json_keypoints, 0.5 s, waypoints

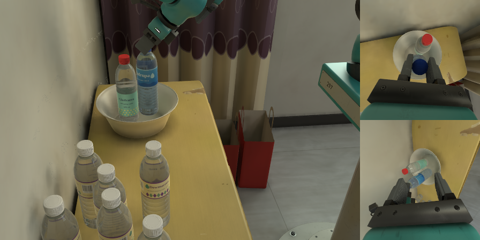R 546 -358 343, 59 -17 -79, -81 -12 -58, 62. L 688 -256 285, 59 -26 -76, -40 -92 0, 32. Camera 713 745 699, -10 -82 -56, -99 12 0
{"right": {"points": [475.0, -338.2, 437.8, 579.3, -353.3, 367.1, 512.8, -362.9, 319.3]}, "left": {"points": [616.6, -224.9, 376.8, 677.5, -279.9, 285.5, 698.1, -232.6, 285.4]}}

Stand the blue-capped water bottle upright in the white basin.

{"right": {"points": [474.9, -338.2, 437.9, 579.2, -353.3, 367.2, 512.8, -362.9, 319.3]}, "left": {"points": [616.2, -224.4, 321.3, 683.6, -264.7, 230.0, 691.5, -246.4, 229.9]}}
